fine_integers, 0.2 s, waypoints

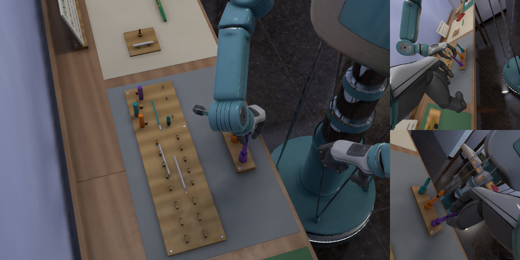R 415 -143 124, 0 2 -100, -100 10 0, 16, tips 15 31 125, 22 62 125, 4 62 126. L 421 99 206, 0 0 -100, 0 100 0, 29, tips 16 -17 107, 16 -77 108, 6 -44 75. Base. Camera 1018 160 1097, -45 -35 -82, -62 79 0
41464,-14336,12387,-21001,23180,153,1595,1509,3137,12452,2158,6239,12505,381,6224,12552,42122,9909,20583,44,31372,2,2864,1573,-1664,10698,1620,-7677,10767,623,-4379,7453,0,0,0

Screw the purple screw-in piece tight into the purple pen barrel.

41610,-14382,12487,-22739,21633,-94,1561,1523,3147,12453,2156,6246,12504,383,6217,12555,42107,9907,20581,44,31372,-8,2915,1544,-1585,10652,1642,-7655,10768,627,-4405,7400,-3,12,4
